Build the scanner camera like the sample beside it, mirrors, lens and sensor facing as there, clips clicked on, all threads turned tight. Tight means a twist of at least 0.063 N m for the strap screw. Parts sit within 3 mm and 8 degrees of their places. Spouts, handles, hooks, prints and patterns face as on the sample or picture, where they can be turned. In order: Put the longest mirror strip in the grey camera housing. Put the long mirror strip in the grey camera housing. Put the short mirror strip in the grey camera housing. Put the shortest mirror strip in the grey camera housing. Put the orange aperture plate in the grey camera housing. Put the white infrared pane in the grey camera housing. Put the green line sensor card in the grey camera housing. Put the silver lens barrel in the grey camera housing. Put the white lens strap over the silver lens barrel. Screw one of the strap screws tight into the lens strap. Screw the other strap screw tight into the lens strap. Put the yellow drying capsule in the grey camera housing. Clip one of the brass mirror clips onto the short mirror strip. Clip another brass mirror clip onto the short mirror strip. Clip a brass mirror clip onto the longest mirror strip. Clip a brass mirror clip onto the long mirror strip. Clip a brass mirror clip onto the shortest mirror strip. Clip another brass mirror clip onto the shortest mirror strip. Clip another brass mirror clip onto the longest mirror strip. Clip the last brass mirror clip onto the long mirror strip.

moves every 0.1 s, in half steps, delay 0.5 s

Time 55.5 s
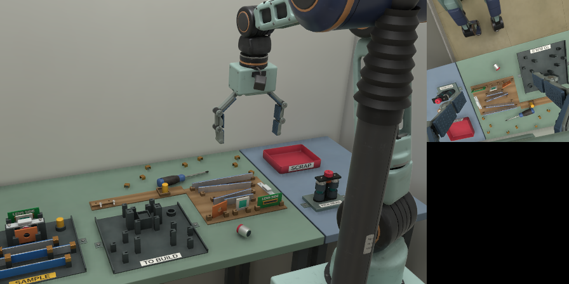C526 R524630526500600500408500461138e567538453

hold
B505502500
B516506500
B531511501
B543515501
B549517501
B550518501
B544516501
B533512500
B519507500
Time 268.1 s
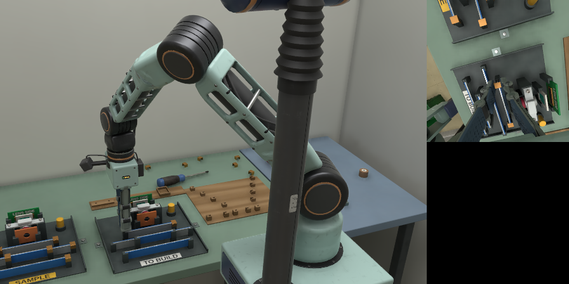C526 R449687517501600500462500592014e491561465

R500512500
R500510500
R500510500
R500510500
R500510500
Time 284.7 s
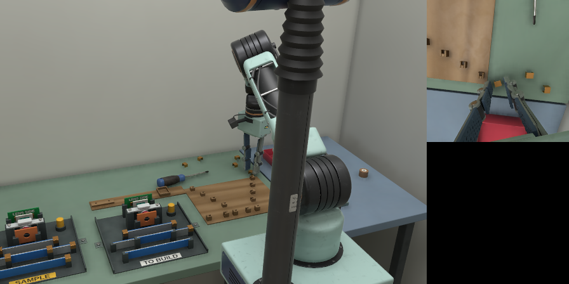C526 R536696615501600499429501570027e526582539

R500504500500500500472
hold
hold
hold
hold
hold
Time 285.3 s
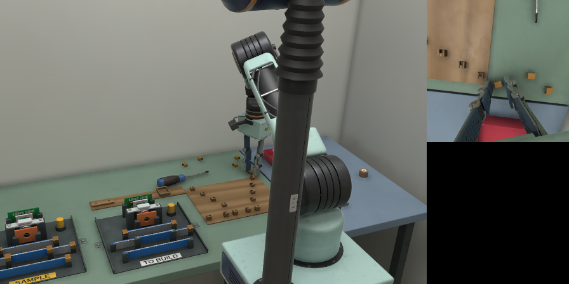C526 R536697615501600499429501570028e526583540

hold
hold
R499484498
R496468495
R490456475500502500500
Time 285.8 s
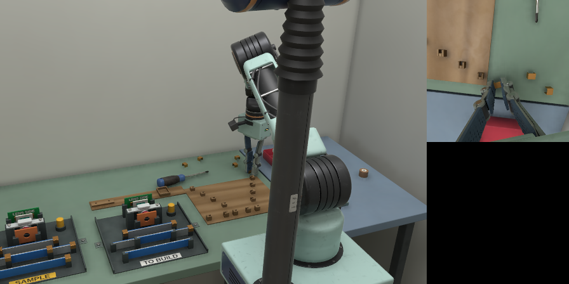C526 R536698615501600499429501570014e526583540

R478454451500506500500
R465458423500508500500e466438437
R455468402499510498500e463436424
R451478390499512498500e471438421
R451484387497512500500
R449488389497512500500
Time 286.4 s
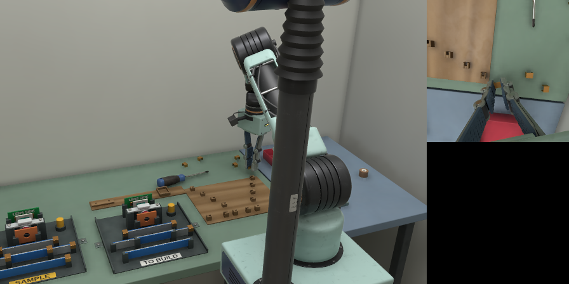C526 R535692612500600500430501571014e525578537

R449492389497514500500
R451496387497514500500
R452498389497512500500
R449500389499512498500
R448502387500512500500
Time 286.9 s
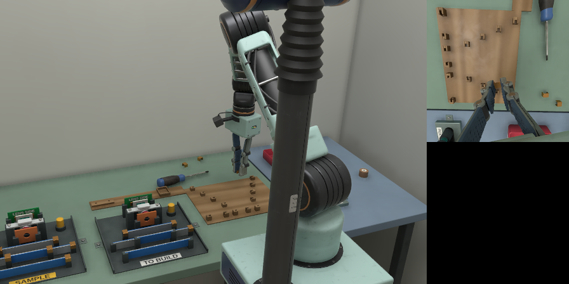C526 R524684586500600501437500577014e518561516

R449504389498512501500
R451504390497512500500
R452508392497512500500
R455510395498512501500
R460510411498510501500
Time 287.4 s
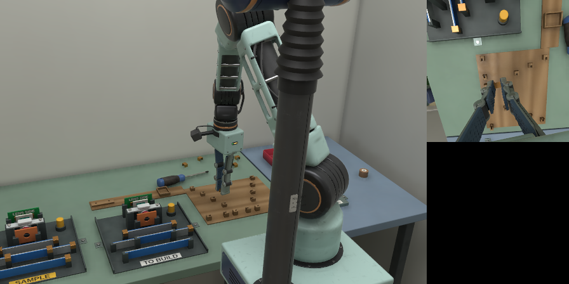C526 R510683555501600500447500585014e516549495

R468510430498508501500
R478512451
R487512469497504500500
R493508485
hold
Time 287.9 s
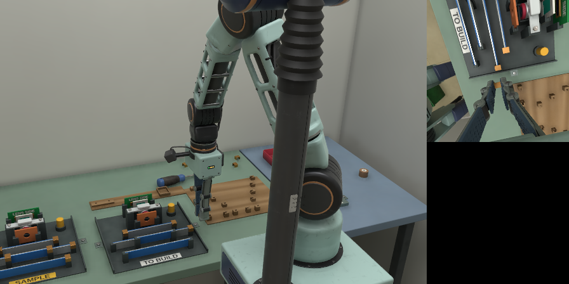C526 R497685525501600501457500590014e518544477

hold
hold
hold
R500504500
R500510500
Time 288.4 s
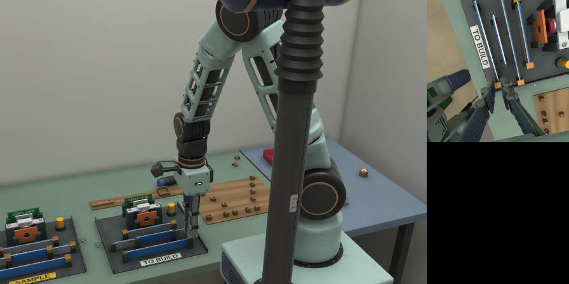C526 R491687513501600500462501592014e516544472

R500512500
R500510500
R500510500
R500510500
R500510500
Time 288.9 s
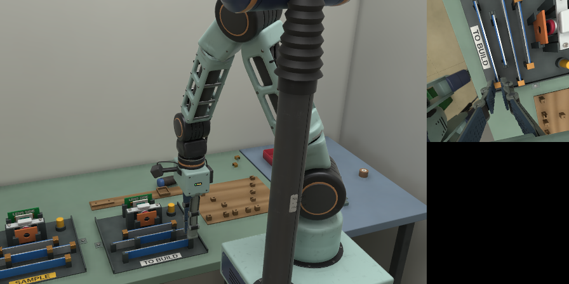C526 R491688513501600499461501592014e516544472

R500510500
R500508500
hold
hold
R500504500
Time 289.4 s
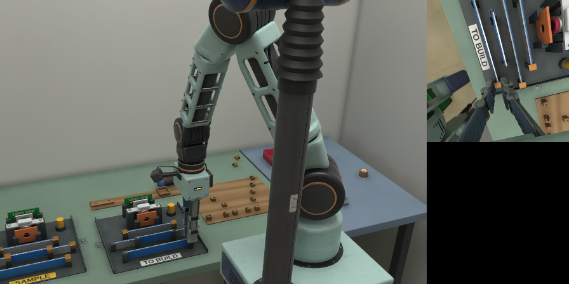C526 R491691513501600499461501592014e514546474

R500508500
R500512500
R500514500
R500516500
R500516500
hold
R500508500
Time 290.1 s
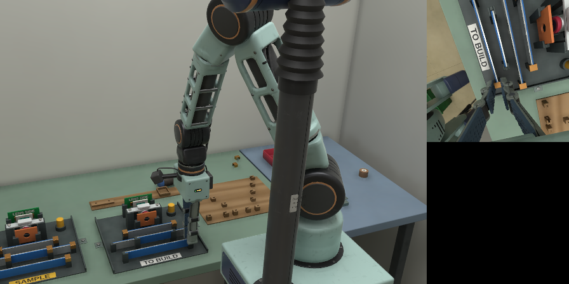C526 R491692513500600499461501592014e513546475

R500500500
hold
R500498500
hold
hold
R500498500500500500510
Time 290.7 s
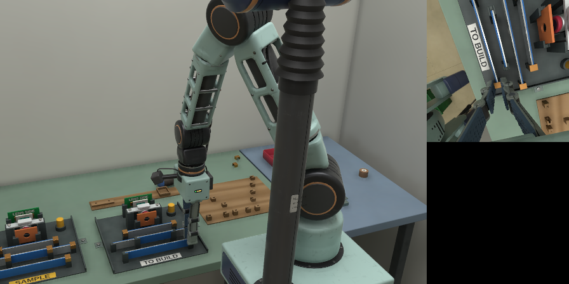C526 R491692513500600499461501592014e512546475

R500498500500500500507
hold
hold
R500492500
R500478500
R500470510e518490485
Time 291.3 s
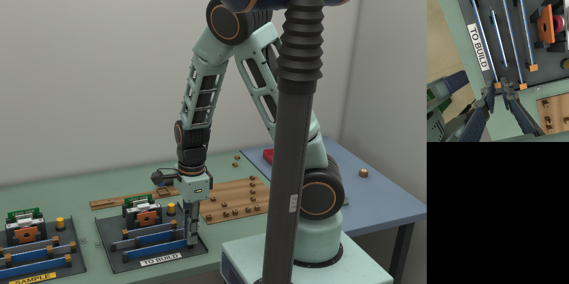C526 R491692513500600499461501592017e512546475

R499470530500498500500e509494495
R494476559500496500506
R490484591500496500500
R489490613500496500500
R490494623500494500500
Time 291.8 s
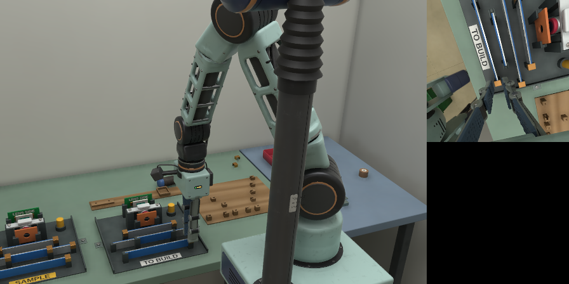C526 R491689513500600499461501592021e515545474

R491496627502494499500
R490500625503494500500
R486500628501494502500
R488502624501494502500
R490504625503494500500
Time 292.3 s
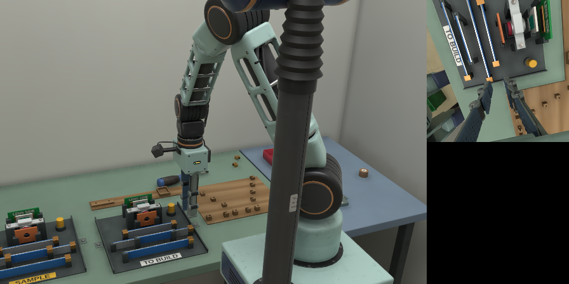C526 R489684536500600499458501591027e512547480

R490506625503496500500
R486506628501496502500
R488506630501494502500
R490508625501494502500
R488512624504494502500
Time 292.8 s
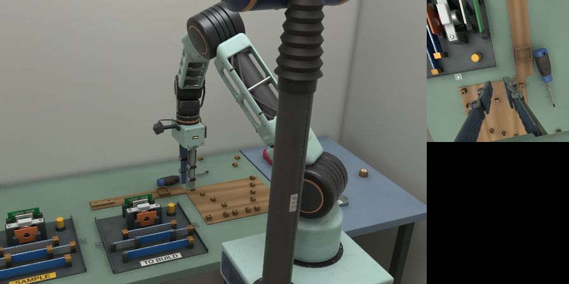C526 R486684570501600499453501588027e503560500

R489512613504496502500
R490512594503496503500
R492512572
R494514549503498500500
R493510526
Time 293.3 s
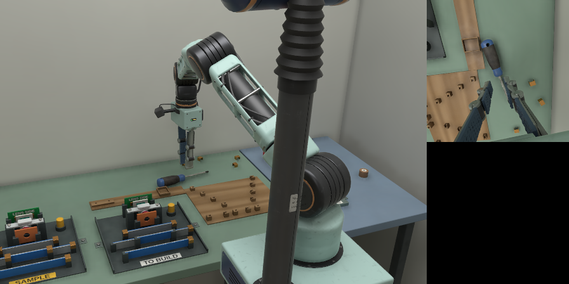C526 R483686605501600498449502586027e501581524

R496504511
hold
hold
hold
hold
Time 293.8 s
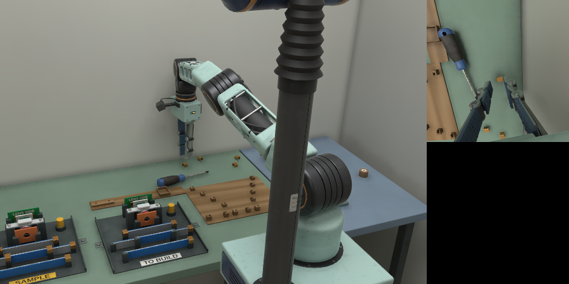C526 R481689624501600499446502584027e509607542

R500512500500494500500
R502524499500488500500
R502528499500490500500
R499524498500494500500
R499520498500496500500
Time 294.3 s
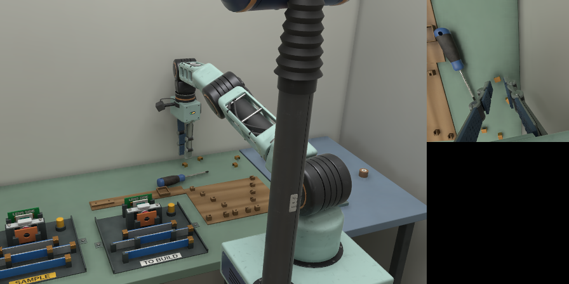C526 R481689625501600500446501584027e510609543

R500516500
R501512502
R500512500
hold
R500502500
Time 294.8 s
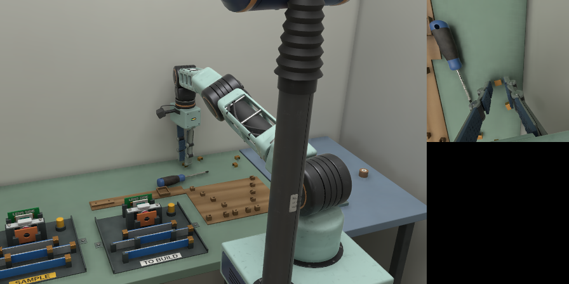C526 R481695625501600500440501580027e510611543

R500500500500500500472
hold
R500500500
hold
hold
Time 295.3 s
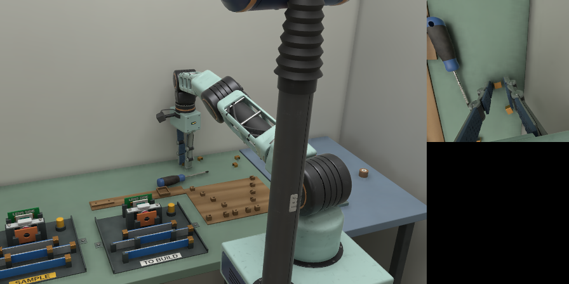C526 R481698625501600500440501580027e509612544

hold
hold
hold
R501482494
R500466484
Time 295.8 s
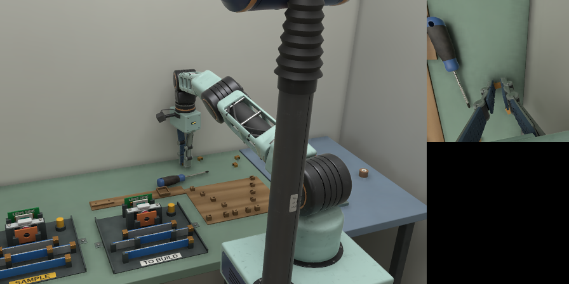C526 R481698625501600500440501580014e510613544

R498456457500504500500e469416456
R498458432500506500500e459396435
R498458406500506500500
R500466383499506498500
R501474372497508497500
R499480371497510497500
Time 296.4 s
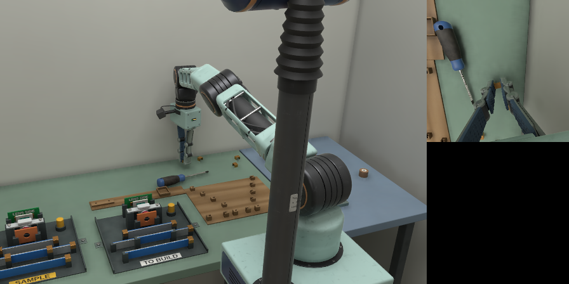C526 R481693622501600500440500580014e508607542

R499486371497508497500
R501490369496508498500
R500490368497510500500
R500492368499510498500
R500496368497508497500e514454413
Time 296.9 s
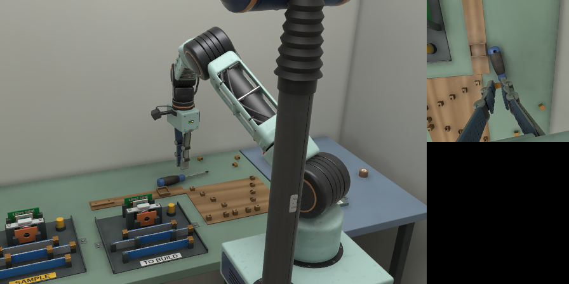C526 R481684593500600501445499584014e500577519

R498498369497508497500
R498500372497508500500
R498502375497508500500
R499504386499508498500
R499506405499506498500
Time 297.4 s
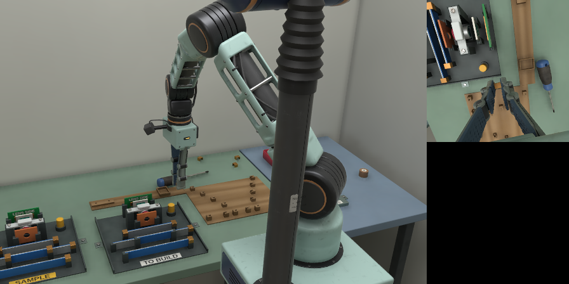C526 R480681558500600501452499588014e502558495

R500510428497504500500
R500512453497504500500
R498508476
R500504490
R500500497500500500500
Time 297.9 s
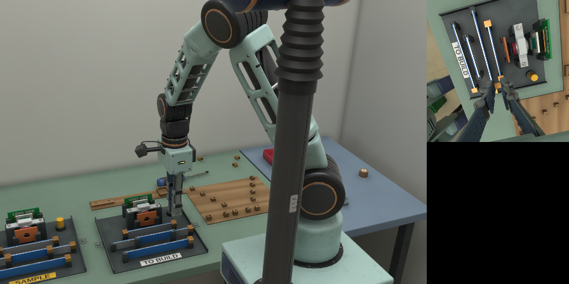C526 R480681525501600501459500591014e510548475

R500500500
hold
R498504501
R498508501
R500510500
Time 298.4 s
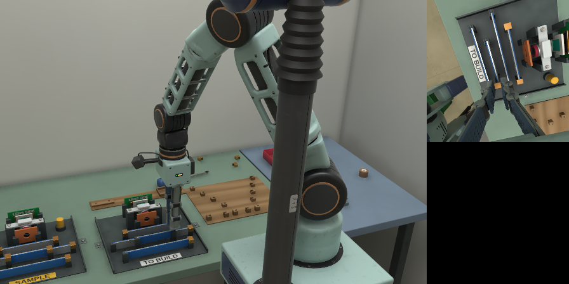C526 R480683515501600500461501592014e512546470

R500510500
R500510500
R500510500
R500510500
R500510500
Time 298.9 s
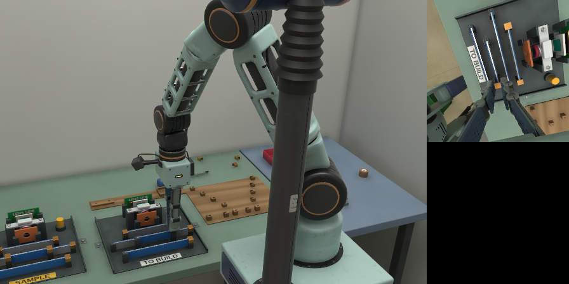C526 R480684516501600500461500592014e512546470

R500510500
hold
hold
R500504500
R500508500
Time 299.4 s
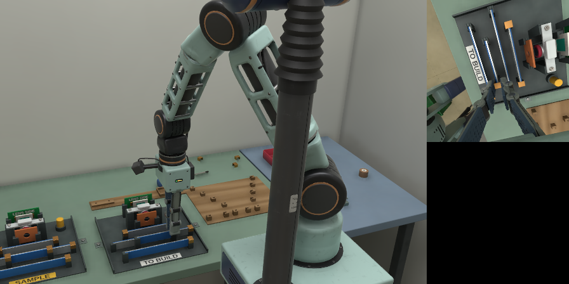C526 R480687515501600500461500592014e510548471

R500512500
R500514500
R500516500
R500518500
R500516500
R500508500
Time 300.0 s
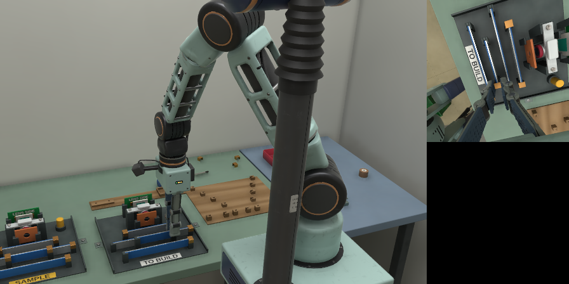C526 R480688516501600500461500592014e509548471

R500502500
R500500500
hold
hold
R500500500500500500510
R500500500500500500507
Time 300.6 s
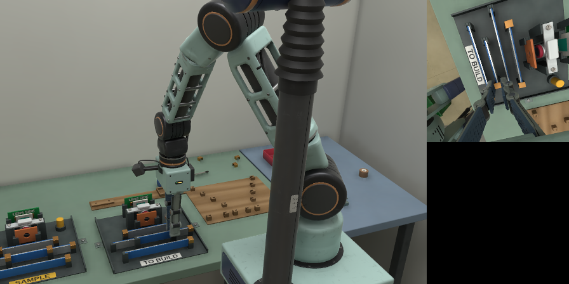C526 R480688516501600500461500592014e509548472

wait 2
R500492500
R500478500
R503470510
R510472525
R518478550500500500506
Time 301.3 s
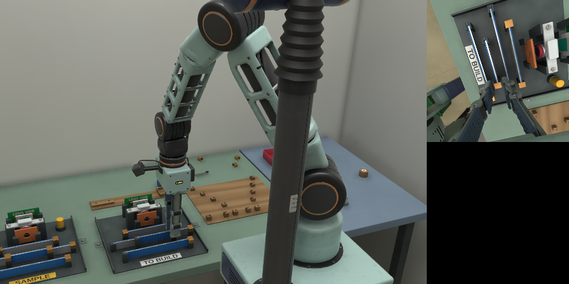C526 R480688516501600500461500592021e509548472

R531486578500498500500
R539492600
R543498612499498498500
R545500614500496500500
R546502615e478528565
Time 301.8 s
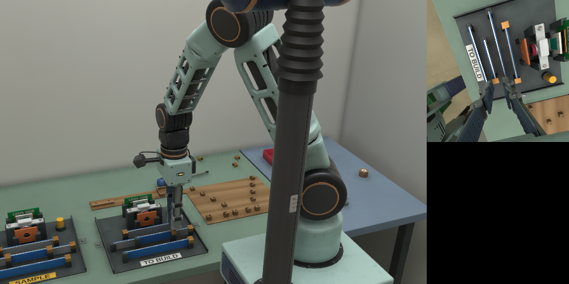C526 R481683518500600500461500592021e513546471

R545502614502498499500e480532566
R543506615502498499500
R543508615503498500500
R545508614503498500500
R543506612503496500500
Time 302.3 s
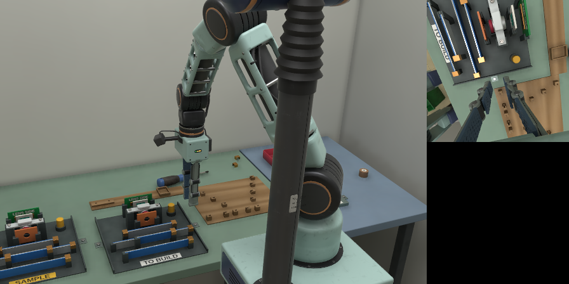C526 R491681544500600499459501591027e511549485

R543508612
R545510614501498502500
R543512612
R543514612503498500500
R542514608
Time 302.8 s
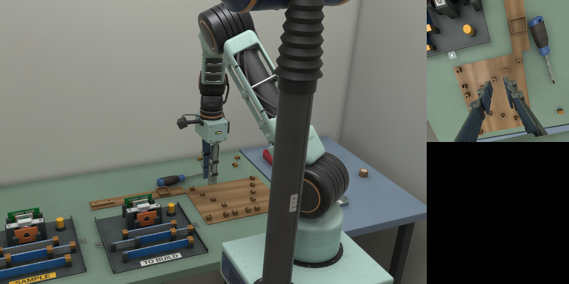C526 R503682576501600499457501590027e508560506

R538514596503498500500
R532514583501498502500
R523514562
R513514541503498500500
R506510523
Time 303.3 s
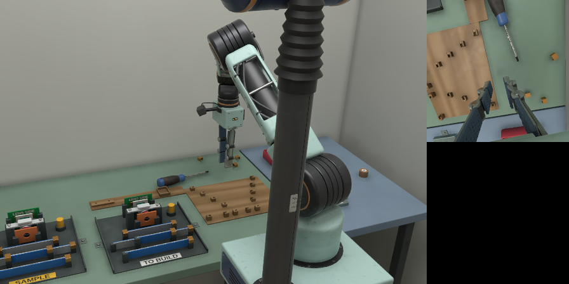C526 R515685607501600499455501589027e513576529

hold
hold
hold
hold
hold
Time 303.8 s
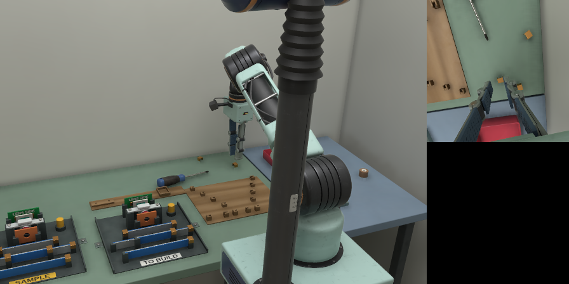C526 R523689626500600499453501588027e522593543

R500512500
R500522500
R502528499
R500526500
R500520500
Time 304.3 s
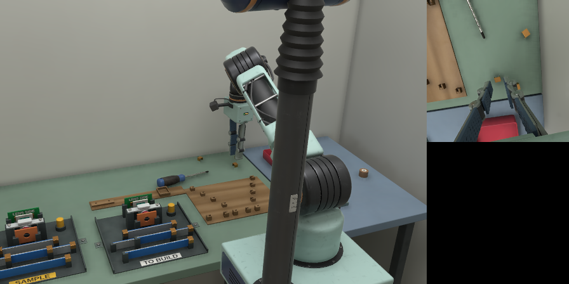C526 R523689628500600500453500588027e522594544

R499516498
R499512498
R500512500
hold
hold
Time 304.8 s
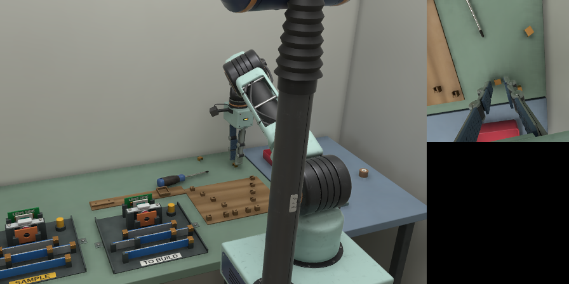C526 R523695627501600500453500588027e522596545

R500498500500500500472
hold
hold
hold
hold
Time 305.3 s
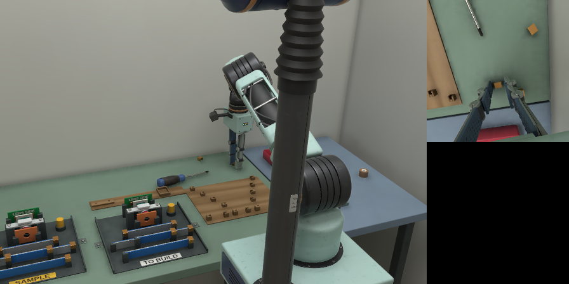C526 R523698627501600500453501588027e522597545

hold
hold
hold
R496486495
R491468486
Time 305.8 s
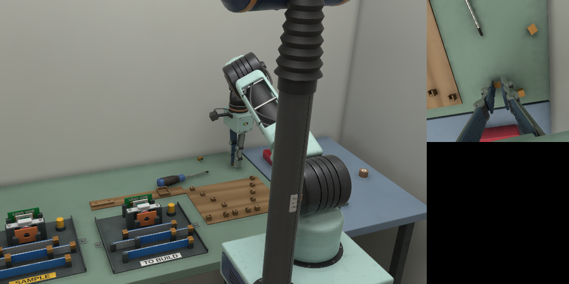C526 R523698627501600500453501588015e522597545

R478456461500502500500
R466454434e458430446
R454454413499502498500
R447460404
R446468400499502498500
R445474395
